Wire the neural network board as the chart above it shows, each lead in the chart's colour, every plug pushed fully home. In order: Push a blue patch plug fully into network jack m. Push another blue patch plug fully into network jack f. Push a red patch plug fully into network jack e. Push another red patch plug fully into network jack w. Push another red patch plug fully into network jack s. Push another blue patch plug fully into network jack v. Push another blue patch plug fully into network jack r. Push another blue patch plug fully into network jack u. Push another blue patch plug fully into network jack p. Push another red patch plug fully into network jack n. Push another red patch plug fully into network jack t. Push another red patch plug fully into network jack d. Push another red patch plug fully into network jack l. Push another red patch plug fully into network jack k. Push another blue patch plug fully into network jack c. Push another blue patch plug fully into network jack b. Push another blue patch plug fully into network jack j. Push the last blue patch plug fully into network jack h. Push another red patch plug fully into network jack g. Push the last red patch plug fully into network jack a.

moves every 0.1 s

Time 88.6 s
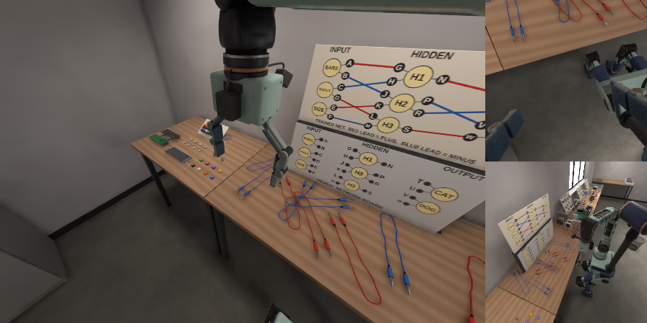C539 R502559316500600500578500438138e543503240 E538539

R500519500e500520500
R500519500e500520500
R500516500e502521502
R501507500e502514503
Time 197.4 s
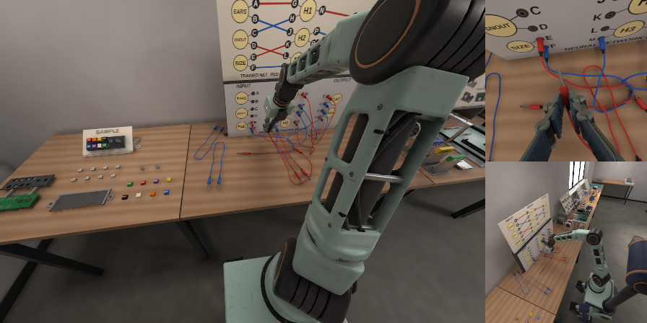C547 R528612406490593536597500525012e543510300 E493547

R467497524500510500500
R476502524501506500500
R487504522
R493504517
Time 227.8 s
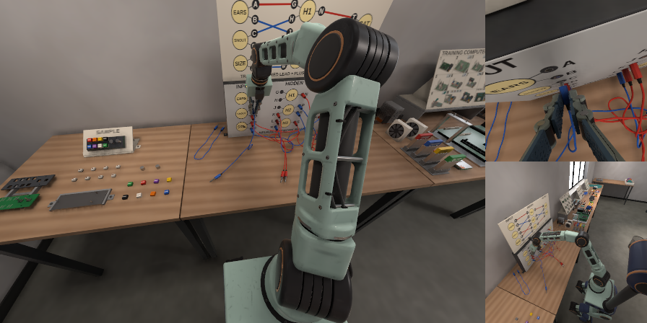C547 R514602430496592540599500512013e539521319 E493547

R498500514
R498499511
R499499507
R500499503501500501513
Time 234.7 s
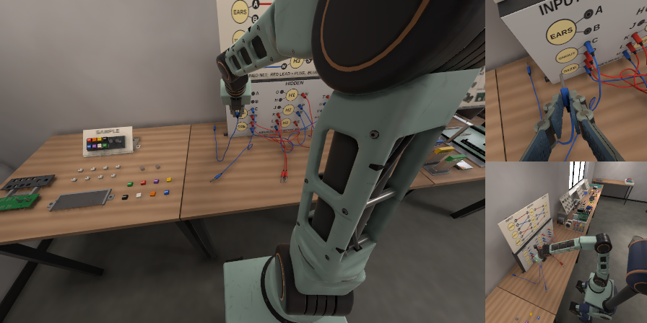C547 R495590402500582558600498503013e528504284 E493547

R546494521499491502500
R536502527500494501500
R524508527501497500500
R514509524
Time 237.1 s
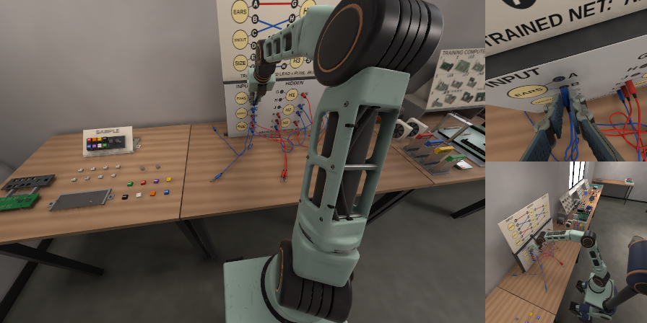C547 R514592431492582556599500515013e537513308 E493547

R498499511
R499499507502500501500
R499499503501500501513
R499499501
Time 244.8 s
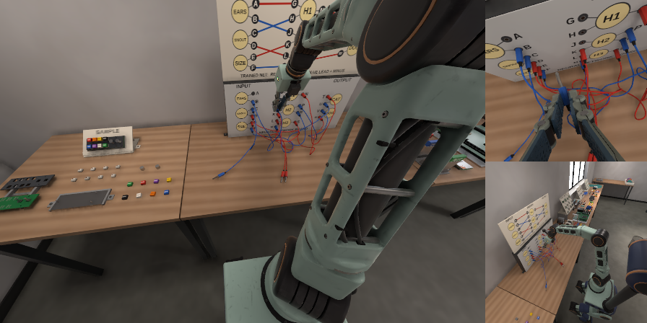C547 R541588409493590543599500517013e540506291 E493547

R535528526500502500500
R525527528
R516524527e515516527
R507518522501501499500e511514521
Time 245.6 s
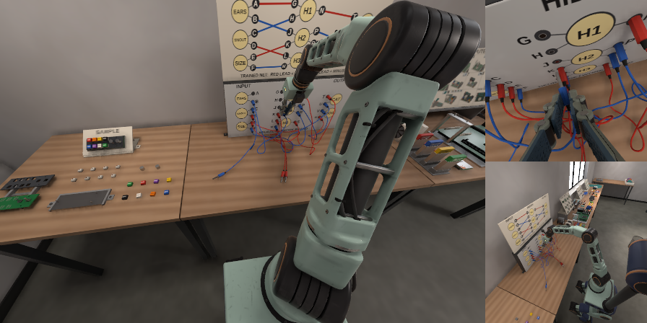C547 R551602424494590544599499515013e549516308 E493547

hold
hold
hold
hold
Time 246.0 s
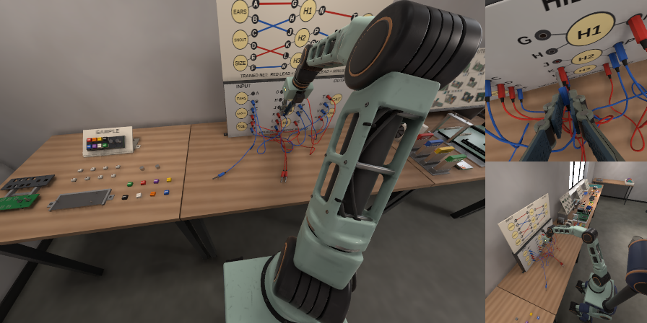C547 R551602424494590544599499515013e549516308 E493547

hold
hold
hold
hold
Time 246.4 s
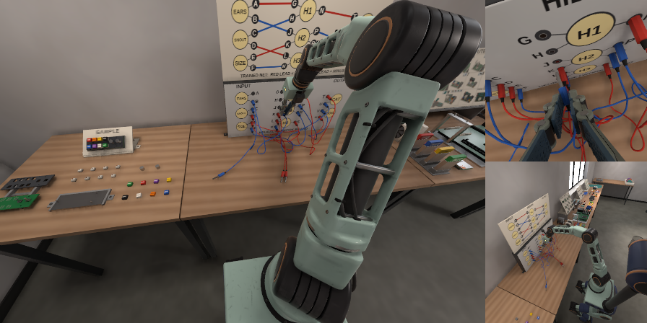C547 R551602424494590544599499515013e549516308 E493547

hold
hold
hold
hold
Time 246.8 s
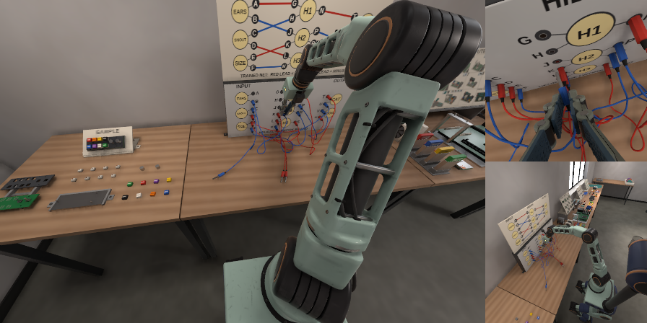C547 R551602424494590544599499515013e549516308 E493547

hold
hold
hold
R500500502500503500500
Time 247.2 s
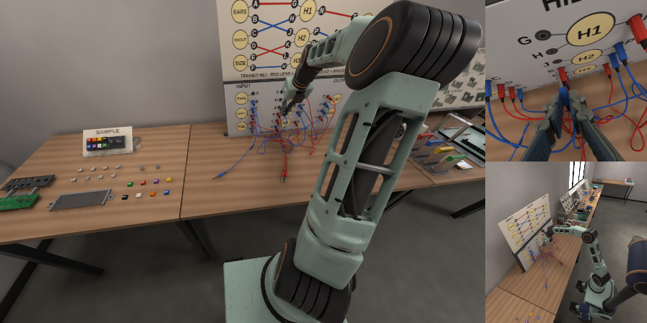C547 R551602424494590544599500514013e549516308 E493547

R499500504501506500500
R499500505501507500500
R500500504500507500500
R499501505500504500500
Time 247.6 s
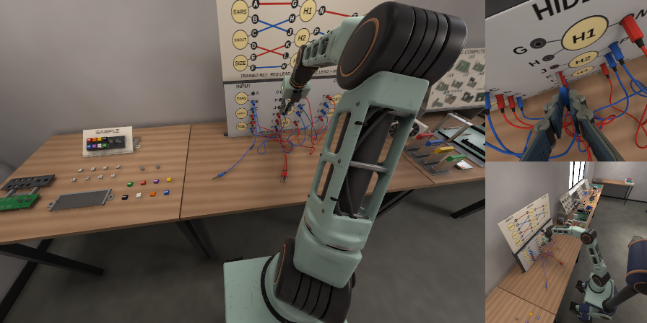C547 R551602426498589545600500504013e547516309 E493547

R499501505
R499500505
R499500506
R499500508
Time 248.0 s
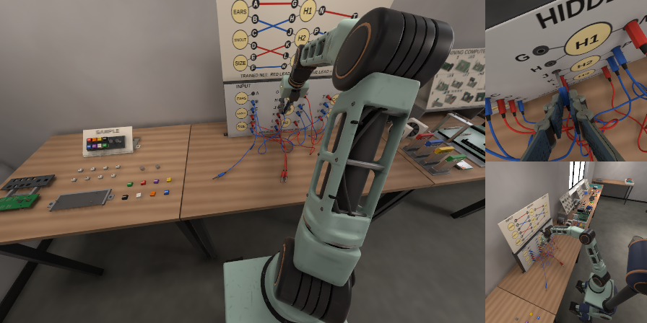C547 R550602428498589545600500504013e546517311 E493547

R499500509
R499500510501500500500
R498500511502500500500
R498500512
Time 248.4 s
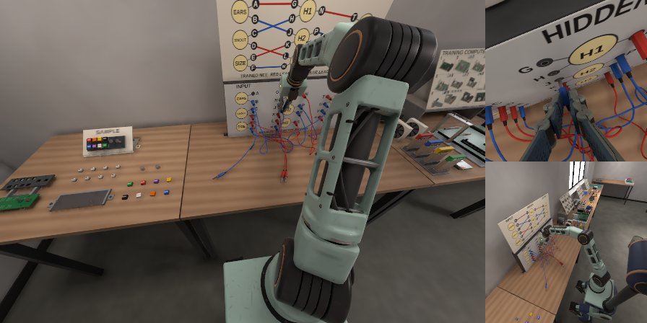C547 R549602432498589545600500504013e546520315 E493547

R498500513502500500500
R498499513
R498499515
R498500515
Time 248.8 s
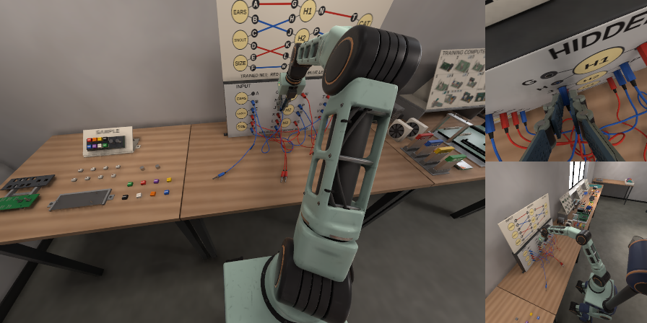C547 R549602436498589545600499504013e546522318 E493547

R498500511
R499500507
R499500504501500500513
R500500502
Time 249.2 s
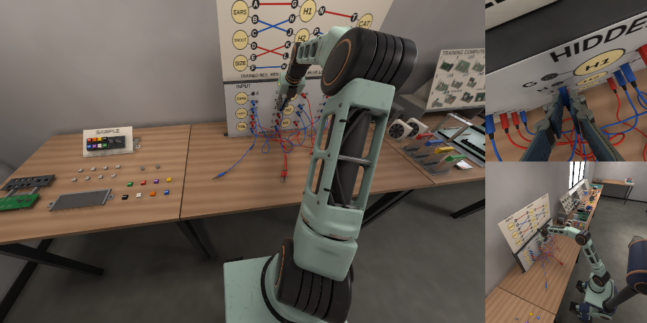C547 R549602436498590544600499505016e546523318 E493547

R500500501
R500499498
R500499499500500500500
hold
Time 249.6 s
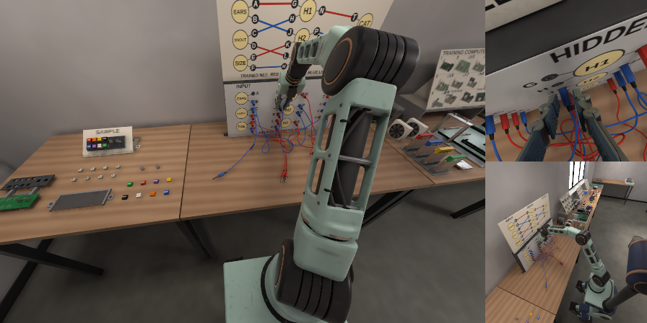C547 R549602436499589545600499505026e546522318 E493547

hold
hold
hold
R501492491
R502484481
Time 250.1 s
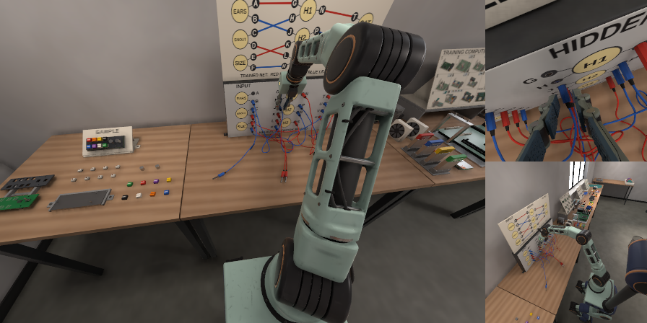C547 R549600433498589545600499505026e546521316 E493547

R505482467500498500500
R506489456499493500500
R500496448499481500500
R490503446499471500500
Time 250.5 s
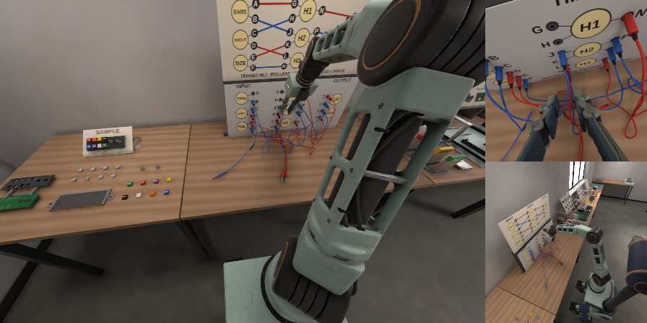C547 R550596413490589544597499524026e548511300 E493547

R477511450498465500500
R465516454498462499500
R458517460498461499500
R454518463498461500500
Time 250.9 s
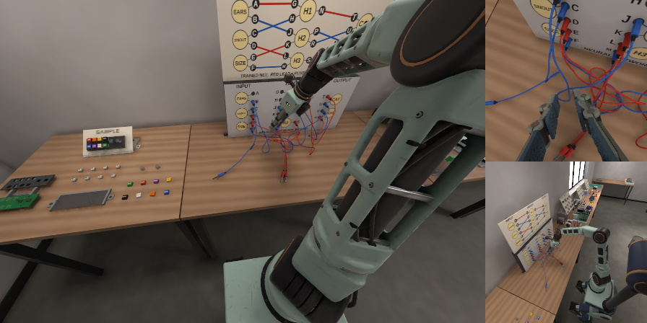C547 R534602394470591530569498573026e550508291 E493547

R452519467498462500500
R451519469499462499500
R450520469499461499500
R452520471499463499500e508511521
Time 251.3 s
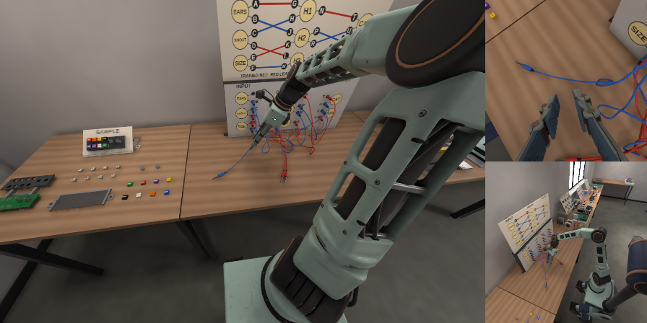C547 R512611380460591508517499599026e552510294 E493547

R452522473499463499500
R452523473499463499500
R453525475500463499500
R457526479501466499500
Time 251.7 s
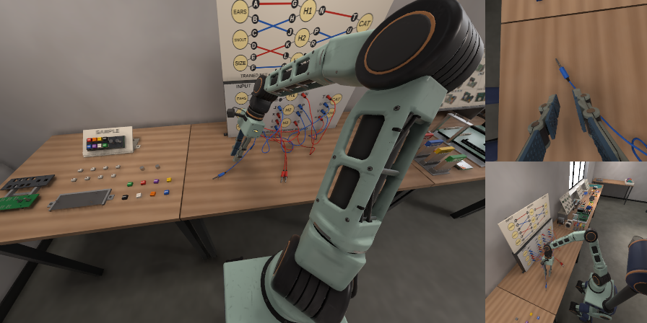C547 R492622369465592485461500592026e553516307 E493547

R466526485500475500500
R473526491500484500500
R482524497500492500500
R489520501501497500500
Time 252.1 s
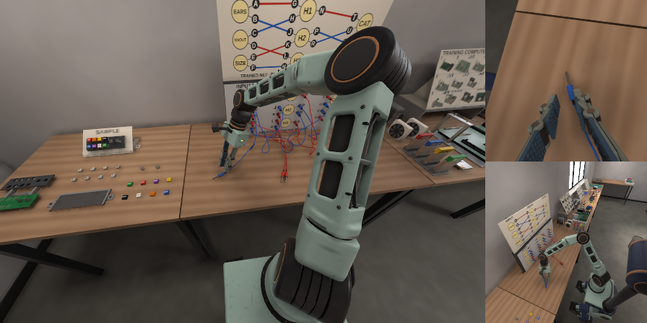C547 R481633365469592477442500581026e549524319 E493547

R496511502
R499503501
hold
hold
hold
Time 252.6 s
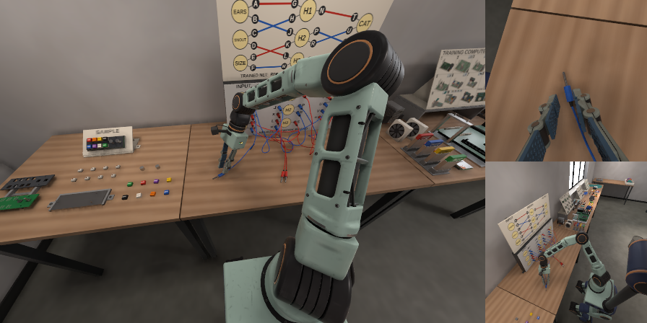C547 R480635366469593478442500581026e548525321 E493547

R498506501
R496513502
R496516502499501500500
R498516501
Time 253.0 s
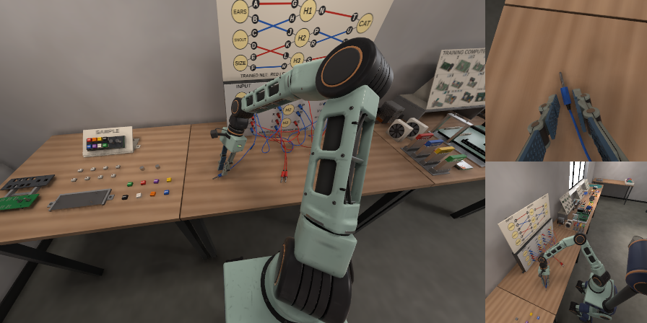C547 R479640367469592478443500582026e548528324 E493547

R500512500
R500508500501500500474
hold
R500501500
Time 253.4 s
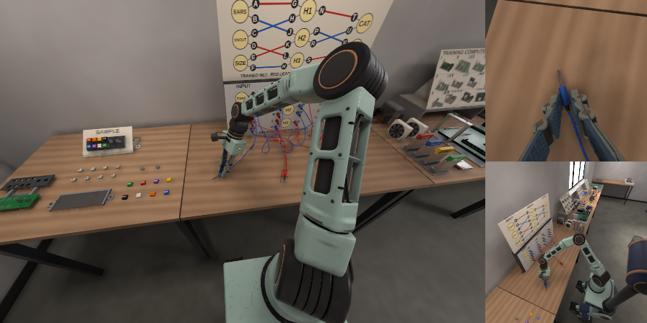C547 R479644367469593478442500582014e547530325 E493547

hold
hold
hold
R500498500
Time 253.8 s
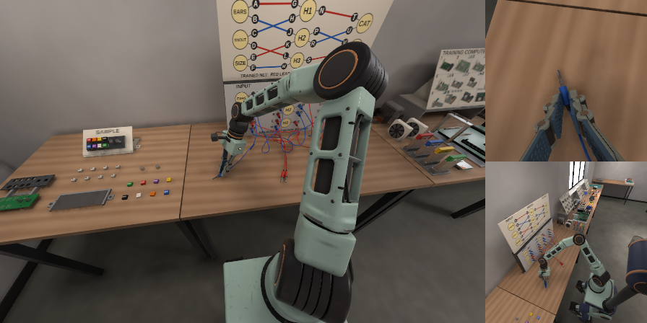C547 R479643367469593478443500582013e547530325 E493547

R501489500
R502477501500501500500
R504465503500506500500
R508456507499512500500
